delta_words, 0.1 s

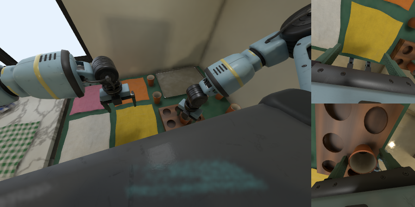R 171 538 279, 1 100 0, 74 -1 -67, 82. L -161 417 279, 0 100 0, 96 0 29, 110. Base. Camera 607, 0 81 58, 100 0 0

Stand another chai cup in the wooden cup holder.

R up 7 L right 0
